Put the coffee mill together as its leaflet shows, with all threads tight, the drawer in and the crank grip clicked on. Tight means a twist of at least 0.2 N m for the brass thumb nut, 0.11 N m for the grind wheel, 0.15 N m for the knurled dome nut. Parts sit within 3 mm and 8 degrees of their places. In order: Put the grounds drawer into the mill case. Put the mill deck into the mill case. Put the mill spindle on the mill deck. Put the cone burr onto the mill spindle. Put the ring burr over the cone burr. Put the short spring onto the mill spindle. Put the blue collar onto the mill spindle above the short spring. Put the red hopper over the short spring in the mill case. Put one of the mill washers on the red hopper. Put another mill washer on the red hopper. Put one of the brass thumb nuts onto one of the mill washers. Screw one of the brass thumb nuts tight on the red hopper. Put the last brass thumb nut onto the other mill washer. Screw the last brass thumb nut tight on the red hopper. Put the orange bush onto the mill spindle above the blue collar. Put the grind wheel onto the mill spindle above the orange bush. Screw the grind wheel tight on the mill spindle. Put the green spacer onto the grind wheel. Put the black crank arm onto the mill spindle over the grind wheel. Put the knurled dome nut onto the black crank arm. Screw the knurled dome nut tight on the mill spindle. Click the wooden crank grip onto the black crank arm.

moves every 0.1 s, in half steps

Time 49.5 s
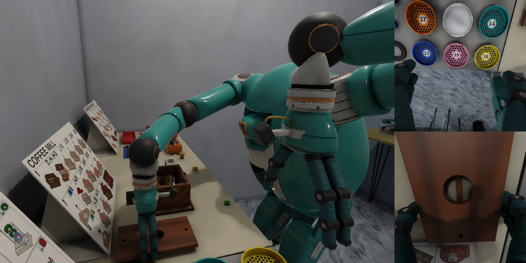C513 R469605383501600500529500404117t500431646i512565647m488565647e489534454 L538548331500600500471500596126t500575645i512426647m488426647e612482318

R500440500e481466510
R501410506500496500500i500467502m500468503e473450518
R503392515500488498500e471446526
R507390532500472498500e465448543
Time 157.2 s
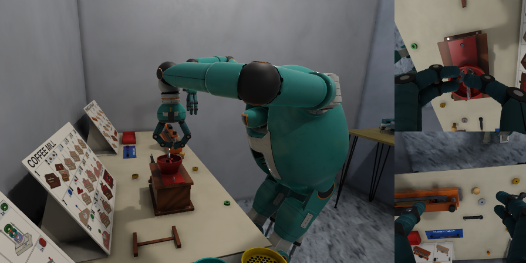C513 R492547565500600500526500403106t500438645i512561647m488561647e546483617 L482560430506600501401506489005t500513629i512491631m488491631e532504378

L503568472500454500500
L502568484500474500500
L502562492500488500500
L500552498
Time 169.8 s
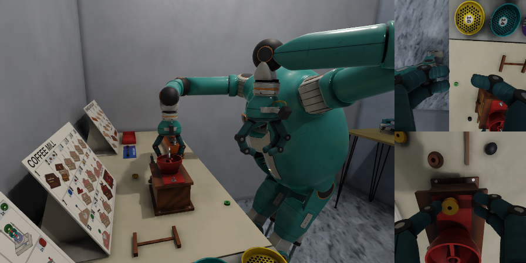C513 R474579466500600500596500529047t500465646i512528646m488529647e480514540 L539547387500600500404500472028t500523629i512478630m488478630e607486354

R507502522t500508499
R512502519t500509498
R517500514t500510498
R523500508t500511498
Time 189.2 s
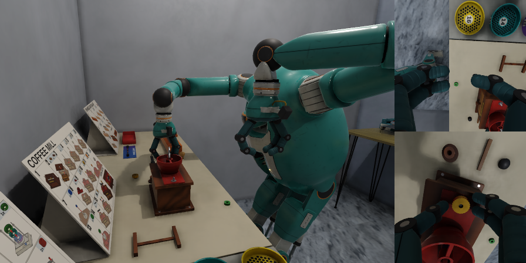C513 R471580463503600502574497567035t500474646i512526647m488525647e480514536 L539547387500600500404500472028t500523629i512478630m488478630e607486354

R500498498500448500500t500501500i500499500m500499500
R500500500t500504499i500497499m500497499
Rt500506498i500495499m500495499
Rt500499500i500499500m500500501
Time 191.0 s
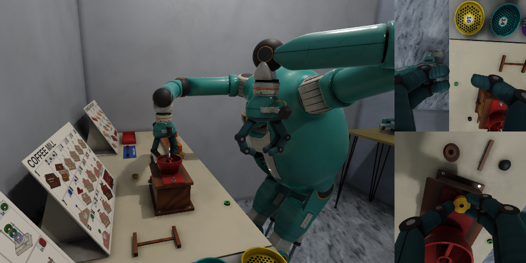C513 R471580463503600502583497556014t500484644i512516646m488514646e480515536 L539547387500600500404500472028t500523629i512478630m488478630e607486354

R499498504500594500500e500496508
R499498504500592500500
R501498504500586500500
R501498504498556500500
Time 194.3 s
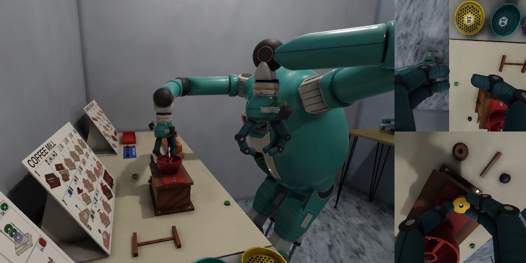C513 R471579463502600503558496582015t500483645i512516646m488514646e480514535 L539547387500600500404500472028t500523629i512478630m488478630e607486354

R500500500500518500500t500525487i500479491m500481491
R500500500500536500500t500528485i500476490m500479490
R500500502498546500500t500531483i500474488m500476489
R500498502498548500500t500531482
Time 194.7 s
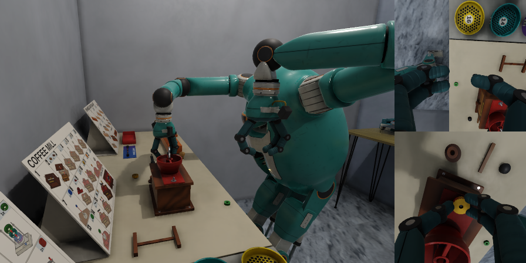C513 R470579463503600502577497564014t500483645i512513646m488515646e480514536 L539547387500600500404500472028t500523629i512478630m488478630e607486354

R500500498500546500500i500477489m500475488
R500500498500548500500
R502498499500548500500e500496502
R502498499498548500500
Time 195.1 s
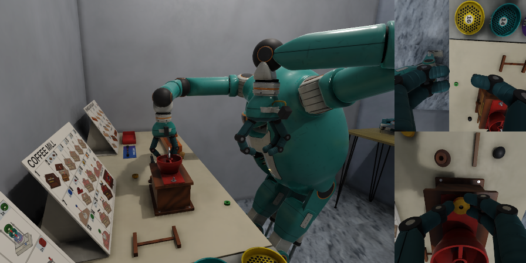C513 R470579464503600501594497534014t500483644i512513646m488516646e480514536 L539547387500600500404500472028t500523629i512478630m488478630e607486354

R500500498498548500500
R500500498500548500500
R500498498500548500500m500473487
R500500498500544500500
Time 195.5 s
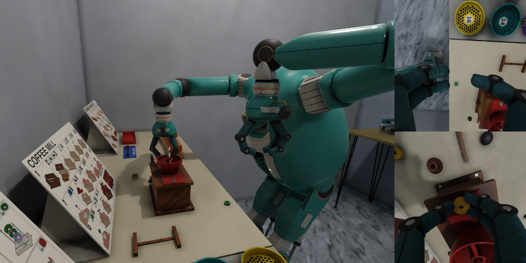C513 R470579464503600500600497500014t500483644i512514646m488516646e480515537 L539547387500600500404500472028t500523629i512478630m488478630e607486354

R500500498500528500500
hold
Rt500530483i500480490m500472486
hold
Rt500523488i500485493m500478490
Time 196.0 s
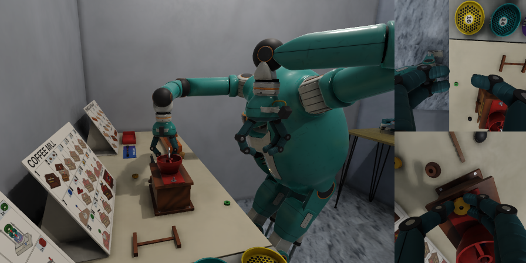C513 R470579464503600500600497491014t500483644i512512645m488517647e480515538 L539547387500600500404500472028t500523629i512478630m488478630e607486354

R501498496498502500500t500508497i500495498m500492497
R501498496498504500500t500499500i500501500m500501500
R501500494500498500500t500498500i500502500m500502500e501492496
R501500494500486502500t500497500i500503500m500502500
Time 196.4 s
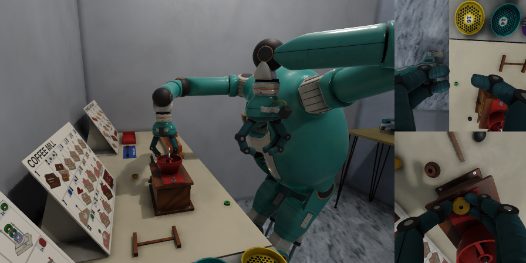C513 R471579464504600500600496492020t500480645i512515646m488519647e480515538 L539547387500600500404500472028t500523629i512478630m488478630e607486354

R499500496500456502500t500497500i500503500m500503500
R500500498500426500500t500494500i500508500m500505500
R500500498502412500500i500509500
R500500498502410500500t500498501
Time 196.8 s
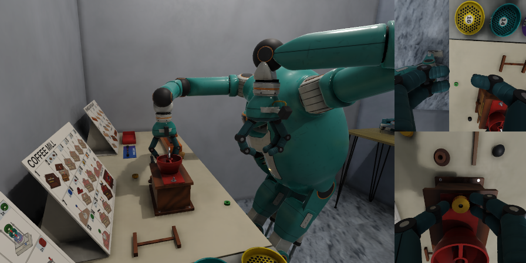C513 R471579463503600502590496544032t500475645i512523646m488524647e480515536 L539547387500600500404500472028t500523629i512478630m488478630e607486354

R500500498500408500500i500502501e499494494
R500500498500414502500
R500500500500446502500
R500500500500480500500
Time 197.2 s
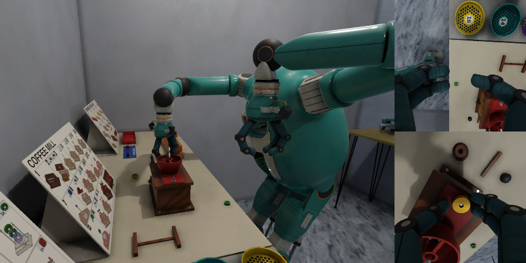C513 R471579463502600502557497582032t500475646i512524647m488524647e480514535 L539547387500600500404500472028t500523629i512478630m488478630e607486354

R500500500
hold
Rt500505500i500495500m500495500
Ri500494500m500494500
Rt500505500i500494500m500494500
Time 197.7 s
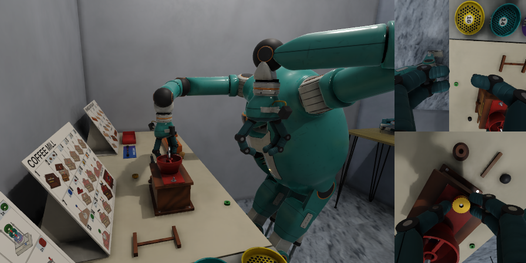C513 R471579463502600503557497582025t500479646i512521647m488521647e480514535 L539547387500600500404500472028t500523629i512478630m488478630e607486354

Rt500505500i500494500m500494500
Rt500505500i500494500m500494500
Rt500500499i500499499m500494499
Rt500508497i500493497m500494498
Rt500521491i500483493m500485494
Rt500532483i500475488m500477488
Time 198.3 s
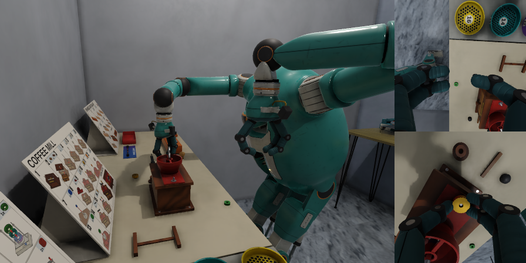C513 R471579463502600502557497582016t500483645i512517647m488515647e480514535 L539547387500600500404500472028t500523629i512478630m488478630e607486354

Rt500533481i500473487m500475487
R500500500500504500500i500473487
R500498502500520500500
R500498502500538500500
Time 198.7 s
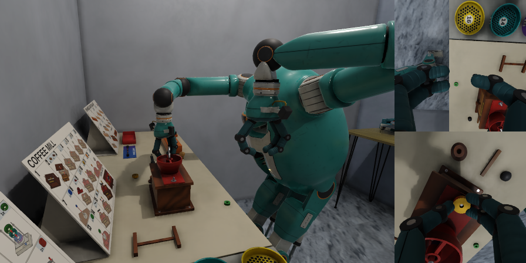C513 R471579463502600502565497576014t500484645i512515646m488515646e480514535 L539547387500600500404500472028t500523629i512478630m488478630e607486354

R500498502500546500500
R502498500500546500500
R502498500500546500500
R500500500500548500500e501494504
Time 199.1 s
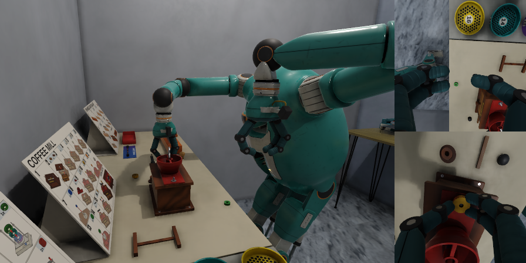C513 R471579463503600502584497554014t500484645i512515646m488514646e480515536 L539547387500600500404500472028t500523629i512478630m488478630e607486354

R500500502500548500500
R500498502500548500500
R500500502499548498500
R501500502498548500500
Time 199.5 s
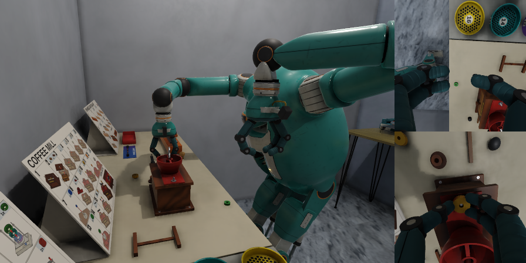C513 R470579463503600500598497518014t500483645i512515646m488514646e480514536 L539547387500600500404500472028t500523629i512478630m488478630e607486354

R501498502500550500500
R502498500500546500500i500476489m500474488
R500498498500528500500
R501498496i500480490m500472486
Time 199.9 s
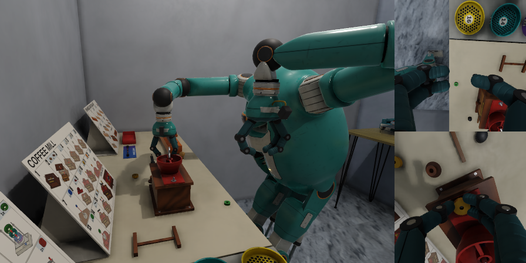C513 R470579464503600500600497492013t500484645i512512645m488517647e480515538 L539547387500600500404500472028t500523629i512478630m488478630e607486354

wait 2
Rt500517492i500490496m500484494
Rt500499500i500499500m500499500
Rt500499500i500501500m500501500
Rt500498500i500503500m500502500
Rt500498500i500504500m500503500
Rt500493500i500510500m500507500
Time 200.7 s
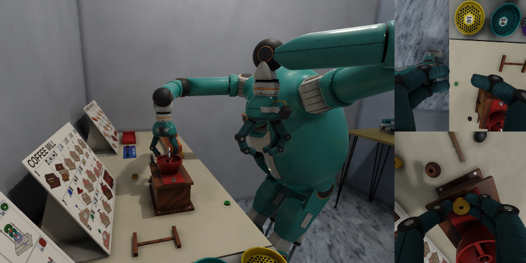C513 R471579464503600500600497491021t500480645i512516646m488520647e480515538 L539547387500600500404500472028t500523629i512478630m488478630e607486354

Rt500487500i500515500m500510500
Rt500491500
Rt500496500i500507500
Ri500501500
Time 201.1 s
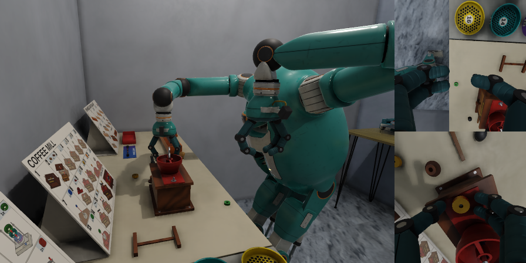C513 R471579463503600500600497491042t500470645i512530646m488529647e480515537 L539547387500600500404500472028t500523629i512478630m488478630e607486354

R498486501500502500500
R495460503500508500500
R476454513500530500500e499470512
R449480531500562500500e499482522
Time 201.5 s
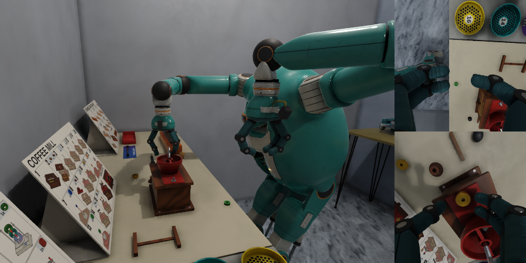C513 R468573464503600500598497481042t500470645i512529646m488529647e480511538 L539547387500600500404500472028t500523629i512478630m488478630e607486354

R428504542500584498500e499498529
R423518545500590498500e500508525
R421520545500592500500e500508518
R424518543500592500500
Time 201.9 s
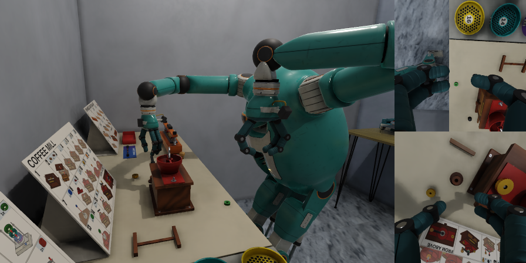C513 R452575474503600498566497425042t500470645i512529646m488529647e480512544 L539547387500600500404500472028t500523629i512478630m488478630e607486354

R428526544500590500500
R430540541500584500500
R445556532500566500500
R467566519500540500500
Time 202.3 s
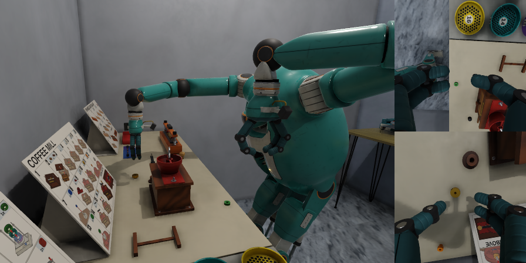C513 R438584482502600497511497401042t500470645i512529646m488529647e480517544 L539547387500600500404500472028t500523629i512478630m488478630e607486354

R484564508500520502500
R493554504500508502500e502522492
R498536501
hold
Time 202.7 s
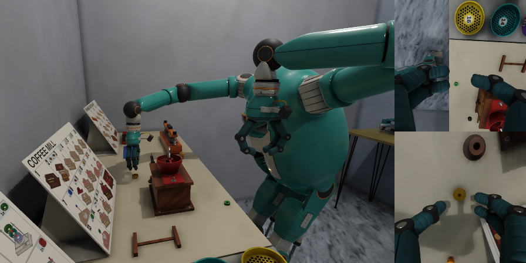C513 R435595484501600497501497400042t500470645i512529646m488529647e481522542 L539547387500600500404500472028t500523629i512478630m488478630e607486354

R500504500
hold
hold
hold
R500524502502500500500
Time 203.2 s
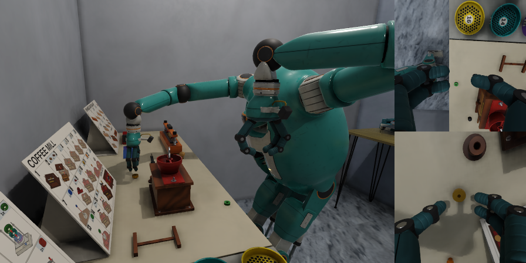C513 R435596483501600497501497400042t500470645i512529646m488529647e481523542 L539547387500600500404500472028t500523629i512478630m488478630e607486354

R499548504
R499554504
R500540502
R500522500
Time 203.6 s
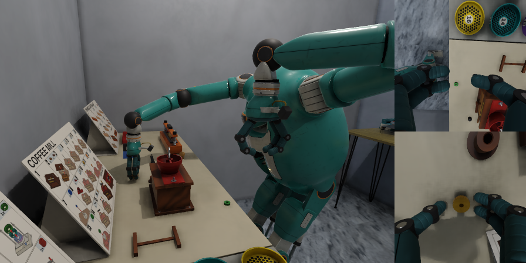C513 R435605484501600498501498400042t500470645i512529646m488529647e482528540 L539547387500600500404500472028t500523629i512478630m488478630e607486354

R500508500
hold
hold
Rt500504500i500496500m500495499
Rt500505500m500494499
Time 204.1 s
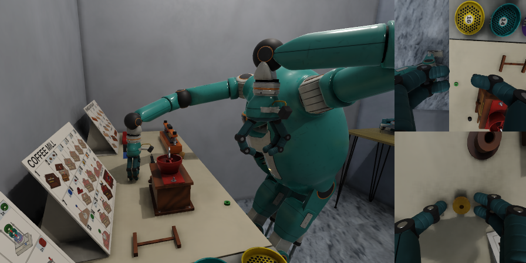C513 R435607484501600498501498400038t500472645i512527646m488527647e482529540 L539547387500600500404500472028t500523629i512478630m488478630e607486354

Rt500505500i500495500
Rt500505500i500496500m500495500
Rt500505500i500496500
Rt500505500i500496500m500496500
